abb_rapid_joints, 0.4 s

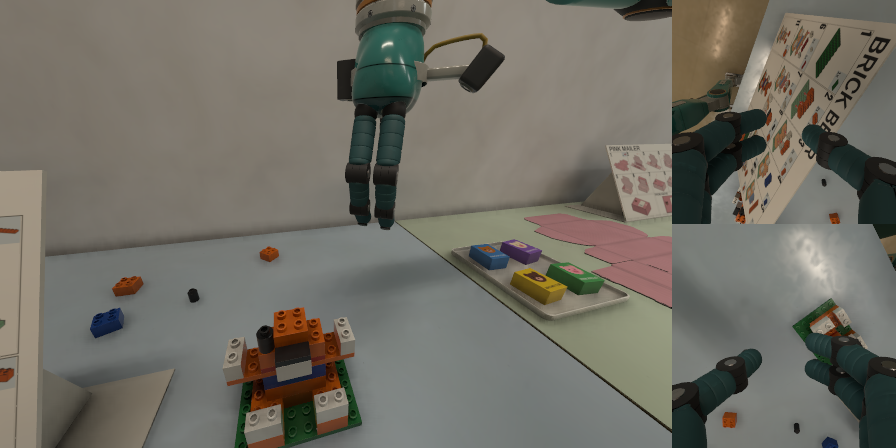R joints 79 80 -59 132 99 -90 -51, 333 -238 216, -1 0 -100, -52 86 1, 34, tips 0 -26 145, 12 25 147, -12 24 146. L joints 127 68 -114 80 -55 90 25, 493 303 337, -10 0 -99, 99 -4 -10, 28, tips 0 23 146, 12 -22 147, -12 -22 146. Torso joints 480. Base. Head -38 23. Camera 181 -58 291, 72 -57 -39, -62 -78 0
T_ROB_R: MoveAbsJ [78.8,80.2,-58.8,131.7,99.1,-90.3,-51.0], vmax, fine, tool0;
T_ROB_R: g_MoveTo 33.5;
T_ROB_R: Set_thumb [0.0,-26.2,145.4];
T_ROB_R: Set_index [11.5,24.8,146.9];
T_ROB_R: Set_middle [-11.5,24.1,146.1];
T_ROB_L: MoveAbsJ [127.3,68.0,-113.9,79.7,-54.9,89.8,25.0], vmax, fine, tool0;
T_ROB_L: g_MoveTo 27.6;
T_ROB_L: Set_thumb [0.0,23.0,145.5];
T_ROB_L: Set_index [11.5,-21.6,146.6];
T_ROB_L: Set_middle [-11.5,-21.6,146.2];
Set_torso [480.0];
Set_base [0.0,0.0,0.0];
Set_head [-38.3,22.9];

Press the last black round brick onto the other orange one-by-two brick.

T_ROB_R: MoveAbsJ [78.9,80.0,-58.8,131.6,99.0,-90.4,-50.9], vmax, fine, tool0;
T_ROB_R: g_MoveTo 33.9;
T_ROB_R: Set_thumb [0.0,-26.7,145.1];
T_ROB_R: Set_index [11.5,24.9,146.8];
T_ROB_R: Set_middle [-11.5,23.6,146.4];
T_ROB_L: MoveAbsJ [127.2,68.1,-113.9,79.7,-54.9,89.7,24.8], vmax, fine, tool0;
T_ROB_L: g_MoveTo 27.4;
T_ROB_L: Set_thumb [0.0,22.9,145.3];
T_ROB_L: Set_index [11.5,-21.4,146.8];
T_ROB_L: Set_middle [-11.5,-21.4,146.2];
Set_base [-5.2,48.1,-9.6];
